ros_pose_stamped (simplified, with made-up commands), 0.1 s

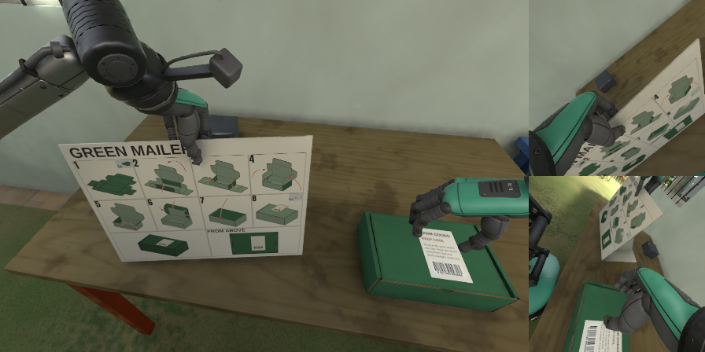R 340 -304 968, 0 0 -100, 47 88 0, 55, tips 15 12 124, 21 82 125, 4 81 125, -12 82 121, -27 85 109. L 444 114 1065, -9 1 -100, -99 11 9, 0, tips 16 -38 124, 23 -51 124, 5 -49 124, -12 -48 121, -28 -54 108. Base. Head 0 40. Camera 125 0 1333, 71 0 -71, 0 -100 0
right_pose: {position: {x: 0.3400, y: -0.3037, z: 0.9681}, orientation: {x: 0.241, y: 0.971, z: -0.002, w: 0.000}}
right_gripper: {position: 0.0546}
right_thumb: {thumb_x: 0.0152, thumb_y: 0.0120, thumb_z: 0.1243}
right_index: {index_x: 0.0210, index_y: 0.0817, index_z: 0.1252}
right_middle: {middle_x: 0.0035, middle_y: 0.0815, middle_z: 0.1253}
right_ring: {ring_x: -0.0124, ring_y: 0.0823, ring_z: 0.1214}
right_little: {little_x: -0.0274, little_y: 0.0845, little_z: 0.1092}
left_pose: {position: {x: 0.4439, y: 0.1135, z: 1.0651}, orientation: {x: 0.664, y: -0.746, z: -0.033, w: 0.031}}
left_gripper: {position: 0.0000}
left_thumb: {thumb_x: 0.0165, thumb_y: -0.0381, thumb_z: 0.1237}
left_index: {index_x: 0.0225, index_y: -0.0512, index_z: 0.1241}
left_middle: {middle_x: 0.0053, middle_y: -0.0494, middle_z: 0.1242}
left_ring: {ring_x: -0.0124, ring_y: -0.0479, ring_z: 0.1207}
left_little: {little_x: -0.0277, little_y: -0.0539, little_z: 0.1083}
base: {forward: 0.0000, left: 0.0000, turn_left: 0.000}
head: {pan: -0.001, tilt: 0.697}

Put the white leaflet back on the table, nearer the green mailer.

right_pose: {position: {x: 0.3398, y: -0.3036, z: 0.9681}, orientation: {x: 0.241, y: 0.971, z: -0.002, w: 0.000}}
right_gripper: {position: 0.0549}
right_thumb: {thumb_x: 0.0152, thumb_y: 0.0118, thumb_z: 0.1243}
right_index: {index_x: 0.0209, index_y: 0.0819, index_z: 0.1252}
right_ring: {ring_x: -0.0124, ring_y: 0.0827, ring_z: 0.1214}
left_pose: {position: {x: 0.4406, y: 0.0905, z: 1.0637}, orientation: {x: 0.633, y: -0.773, z: -0.035, w: 0.029}}
left_thumb: {thumb_x: 0.0167, thumb_y: -0.0628, thumb_z: 0.1120}
left_index: {index_x: 0.0200, index_y: -0.0382, index_z: 0.1179}
left_middle: {middle_x: 0.0051, middle_y: -0.0421, middle_z: 0.1201}
left_ring: {ring_x: -0.0115, ring_y: -0.0463, ring_z: 0.1201}
base: {forward: 0.0000, left: 0.0001, turn_left: 0.000}
head: {pan: 0.001, tilt: 0.698}
